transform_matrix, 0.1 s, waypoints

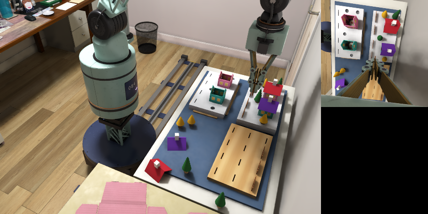R 756 -86 992, 2 -2 -100, 100 -1 2, 1. Camera 808 -1013 1629, -33 68 -66, 90 44 0
matrix: 0.012 1.000 0.022 0.756 1.000 -0.011 -0.017 -0.086 -0.017 0.023 -1.000 0.992; gripper: 0.001

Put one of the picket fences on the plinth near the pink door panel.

matrix: 0.019 1.000 0.001 0.710 1.000 -0.019 -0.004 -0.037 -0.004 0.001 -1.000 0.991; gripper: 0.000
